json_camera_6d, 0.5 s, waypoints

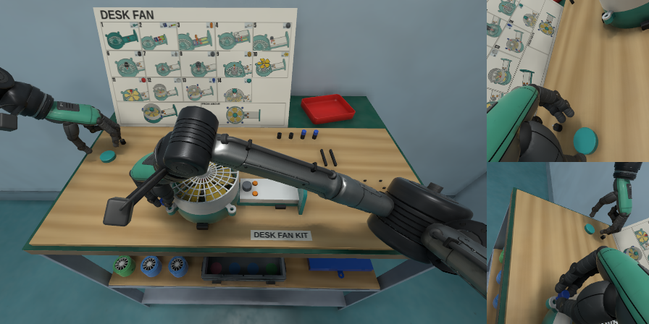R -156 74 427, 0 66 75, -86 -39 34, 4, tips 15 38 125, 25 56 126, 6 59 125, -10 42 56, -22 41 51. L -380 -45 584, 0 66 75, -87 37 -32, 51, tips 14 -14 125, 23 -80 126, 6 -80 126, -10 -40 66, -22 -39 59. Base. Head 0 40. Camera 469, 0 -66 -75
{"right": {"position": [-0.156, 0.074, 0.427], "rotation": [-0.517, 0.642, -0.566, -0.856, -0.387, 0.342], "gripper": 0.004, "thumb": [0.015, 0.038, 0.125], "index": [0.025, 0.056, 0.126], "middle": [0.006, 0.059, 0.125], "ring": [-0.010, 0.042, 0.056], "little": [-0.022, 0.041, 0.051]}, "left": {"position": [-0.380, -0.045, 0.584], "rotation": [0.485, 0.655, -0.579, -0.875, 0.367, -0.317], "gripper": 0.051, "thumb": [0.014, -0.014, 0.125], "index": [0.023, -0.080, 0.126], "middle": [0.006, -0.080, 0.126], "ring": [-0.010, -0.040, 0.066], "little": [-0.022, -0.039, 0.059]}, "base": [0.000, 0.000, 0.000], "head": [0.003, 0.698]}

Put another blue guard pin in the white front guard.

{"right": {"position": [-0.153, 0.076, 0.431], "rotation": [-0.516, 0.630, -0.580, -0.856, -0.390, 0.339], "gripper": 0.000, "thumb": [0.019, 0.049, 0.122], "index": [0.022, 0.049, 0.123], "middle": [0.006, 0.054, 0.123], "ring": [-0.010, 0.043, 0.055], "little": [-0.021, 0.041, 0.052]}, "left": {"position": [-0.380, -0.045, 0.583], "rotation": [0.485, 0.655, -0.579, -0.874, 0.367, -0.317], "gripper": 0.051, "thumb": [0.015, -0.014, 0.125], "index": [0.023, -0.080, 0.126], "middle": [0.006, -0.080, 0.126], "ring": [-0.010, -0.040, 0.066], "little": [-0.021, -0.039, 0.059]}, "base": [0.000, 0.000, 0.000], "head": [0.003, 0.698]}
